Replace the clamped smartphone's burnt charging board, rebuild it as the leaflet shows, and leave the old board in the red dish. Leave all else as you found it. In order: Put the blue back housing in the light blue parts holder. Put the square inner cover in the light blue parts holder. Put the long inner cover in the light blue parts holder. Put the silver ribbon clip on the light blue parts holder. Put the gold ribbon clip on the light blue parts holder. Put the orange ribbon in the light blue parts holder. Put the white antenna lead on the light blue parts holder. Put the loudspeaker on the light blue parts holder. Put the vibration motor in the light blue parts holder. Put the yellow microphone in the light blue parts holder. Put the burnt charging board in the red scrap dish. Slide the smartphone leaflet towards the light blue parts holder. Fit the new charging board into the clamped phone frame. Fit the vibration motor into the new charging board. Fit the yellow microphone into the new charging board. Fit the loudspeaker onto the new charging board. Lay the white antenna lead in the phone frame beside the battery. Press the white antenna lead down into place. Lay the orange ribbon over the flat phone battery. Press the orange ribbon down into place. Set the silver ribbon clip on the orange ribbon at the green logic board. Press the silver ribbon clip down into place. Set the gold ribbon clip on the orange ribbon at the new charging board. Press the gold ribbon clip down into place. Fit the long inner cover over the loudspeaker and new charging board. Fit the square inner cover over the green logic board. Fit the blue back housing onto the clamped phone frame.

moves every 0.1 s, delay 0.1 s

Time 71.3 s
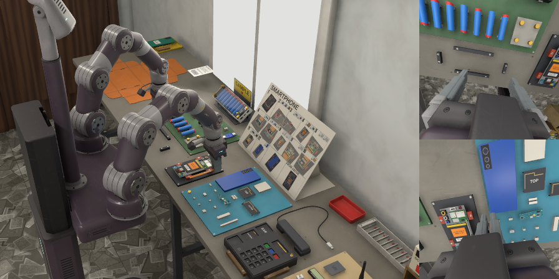C535 R516825661509599506547501412009e477722617 L456809732500600500546500411094e425704692

R522500452
R522500452
R522499452
R522499452
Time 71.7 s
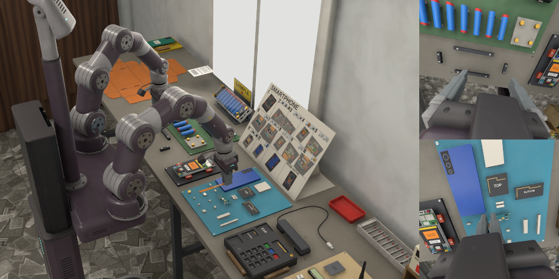C535 R526825637509599506547501412009e483718603 L456809732500600500546500411094e425704692

R522500452
R522502454499501500500
R518509460
R514516469
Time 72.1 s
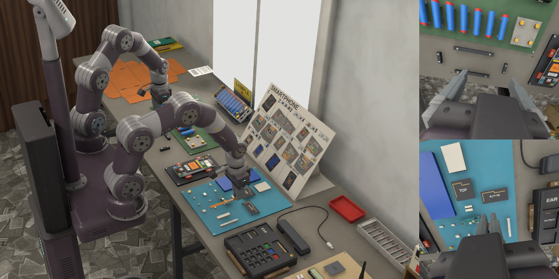C535 R535825619509599506547501412009e487717595 L456809732500600500546500411094e425704692

R509517481
R504514490
R501508496
hold
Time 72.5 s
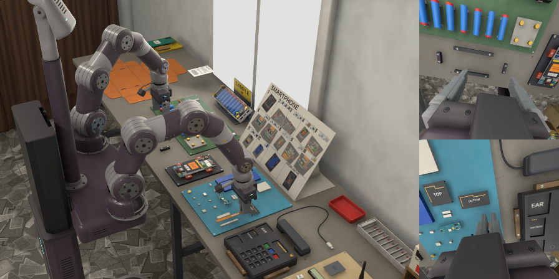C535 R539833610509599505546500411009e492722592 L456809732500600500546500411094e425704692

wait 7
R499499500
hold
hold
hold
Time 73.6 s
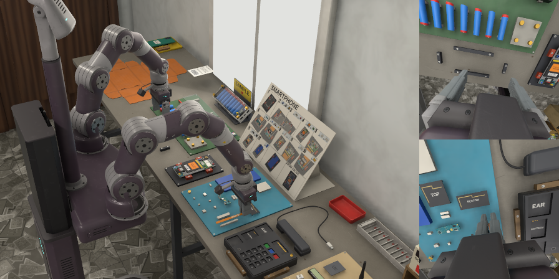C535 R539833610509599505546500411009e492722592 L456809732500600500546500411094e425704692

R499505500
R499510500
R499509499500499500500
R499505499
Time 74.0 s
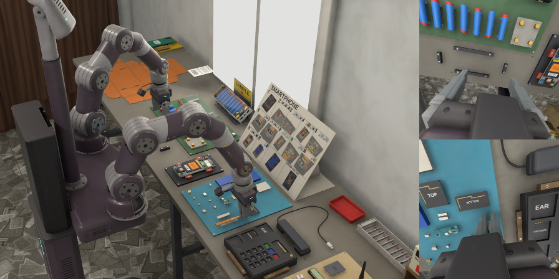C535 R539836610509599505547500411009e493724593 L456809732500600500546500411094e425704692

R499502499
R499501500
hold
hold
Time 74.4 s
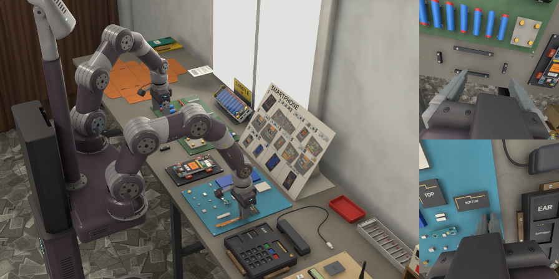C535 R539837610509599505547500412009e494725593 L456809732500600500546500411094e425704692

hold
R500499499500500500510
R499499499500500500507
R499500499
hold
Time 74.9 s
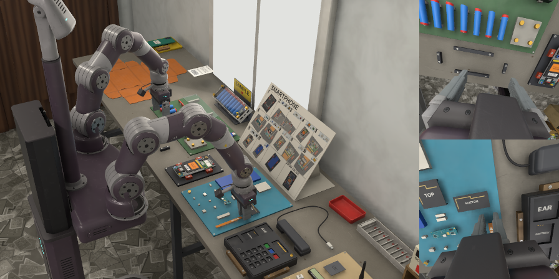C535 R539837610509599505547500412016e494725593 L456809732500600500546500411094e425704692

R500497499
R500493499
R499493500
R499496500
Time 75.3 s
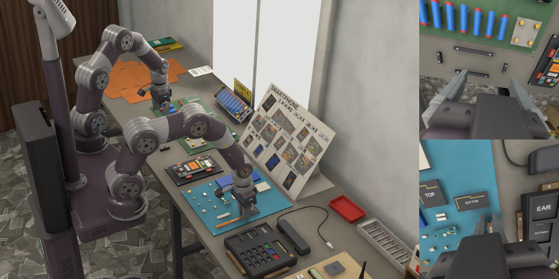C535 R539836610509599505547500412016e494724593 L456809732500600500546500411094e425704692

hold
hold
R499494499500500500494
R499487500
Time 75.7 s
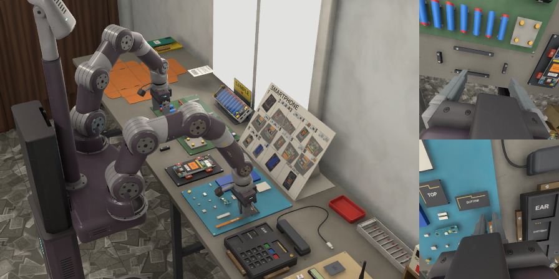C535 R539835610509599505547500412016e493724593 L456809732500600500546500411094e425704692

R496480505
R492476513
R486483526501500500500
R481493537501500499500
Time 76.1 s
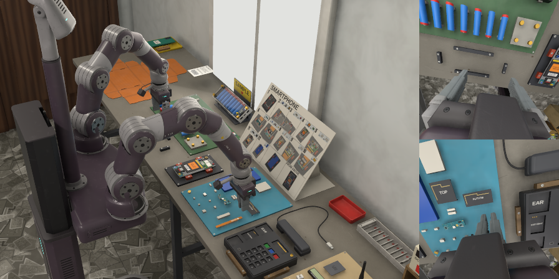C535 R537827613509599505547500412009e489718593 L456809732500600500546500411094e425704692

R479498542
R478499543
R477499543501500500500
R477499542
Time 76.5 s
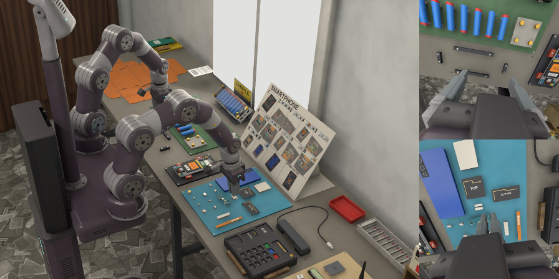C535 R529826631511599505547499412009e484717602 L456809732500600500546500411094e425704692

R478499542
R478500543501500500500
R478500543
R478499543502500499500
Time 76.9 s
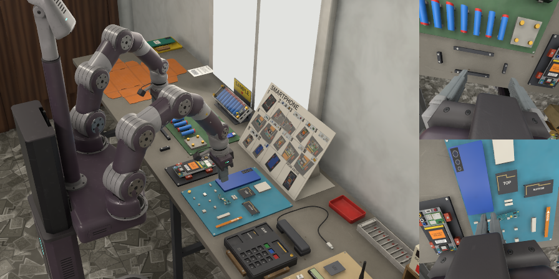C535 R519826650511599505547499411009e479719612 L456809732500600500546500411094e425704692

R477500542
R478501541
R482504536
R485509529
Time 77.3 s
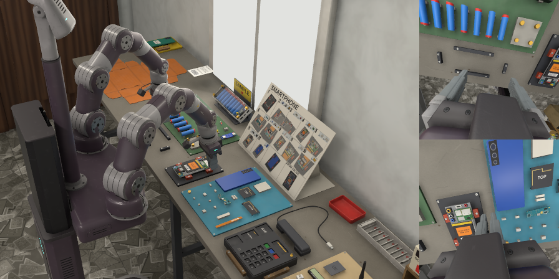C535 R509826671512599506546499411009e473725624 L456809732500600500546500411094e425704692

R490511518
R495510509
R498506503
hold
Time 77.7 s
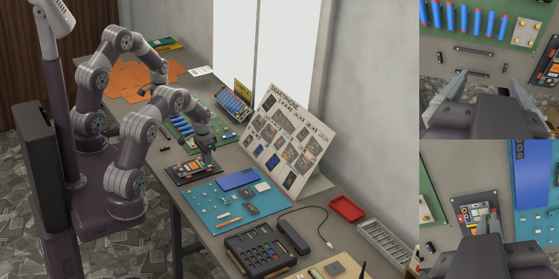C535 R505830679512599506546500411009e472730628 L456809732500600500546500411094e425704692

hold
hold
hold
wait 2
R500503498
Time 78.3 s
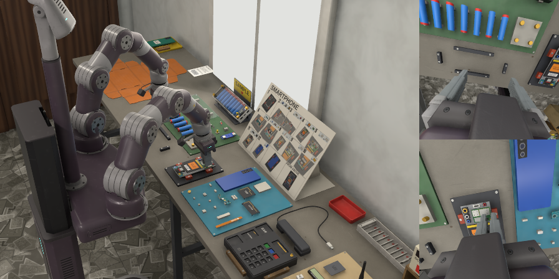C535 R505831679512599506547500411009e472730628 L456809732500600500546500411094e425704692

R500507498500500499500
R500507499
R499505499
R499503499
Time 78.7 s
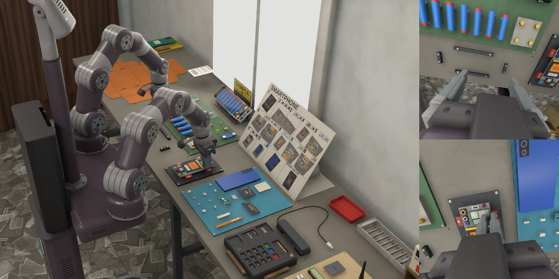C535 R505834679513599506546500411009e472731629 L456809732500600500546500411094e425704692

R500502499
R500501499
hold
hold
R500500499500500500491
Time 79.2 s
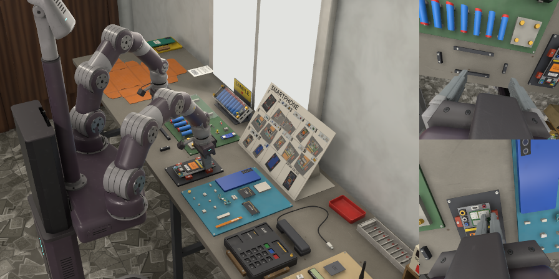C535 R505834679513599506547500411009e472732629 L456809732500600500546500411094e425704692

hold
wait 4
R500499499
R500497499
R500494499
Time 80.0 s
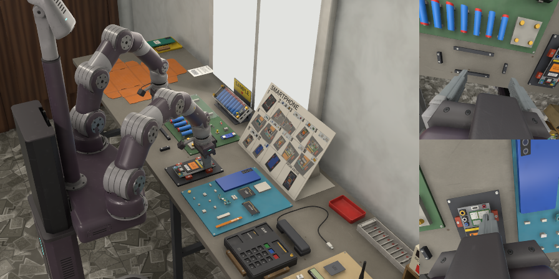C535 R505834679512599506546500411001e472732629 L456809732500600500546500411094e425704692

R500492499
R500489499
R499489497
R501486494
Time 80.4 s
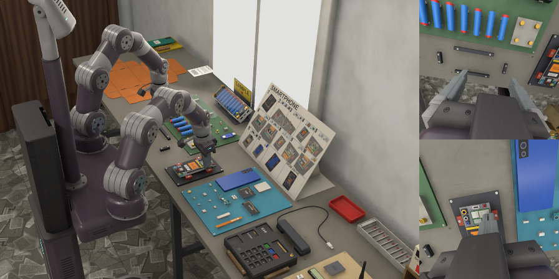C535 R505832679513599506547500411001e472730629 L456809732500600500546500411094e425704692

R505483488
R512487474
R517494461e508489476 Le500499500
R520498455
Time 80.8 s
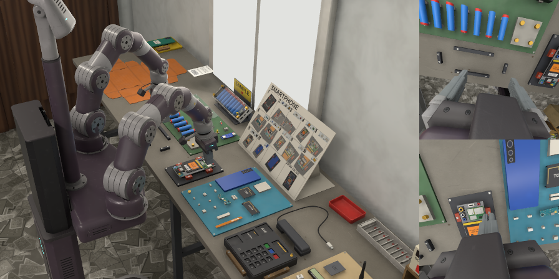C535 R509826670513599507547500412001e473723621 L456809732500600500546500411094e425704692

R521499453
R521500452
R521500453
R520500453
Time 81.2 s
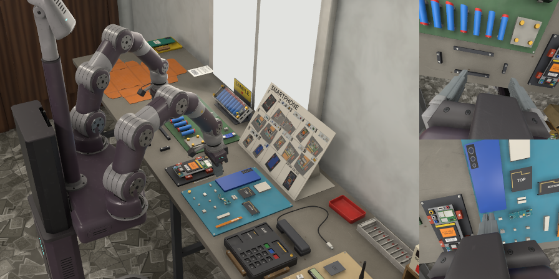C535 R518826650512599507547500412001e478719610 L456809732500600500546500411094e425704692

R521500452
R521500452
R520501454
R517508461
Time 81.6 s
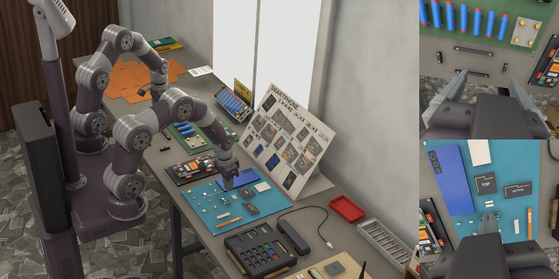C535 R526826632512599507547501412001e481717602 L456809732500600500546500411094e425704692

R513515469
R508516480
R504513490
R501507496
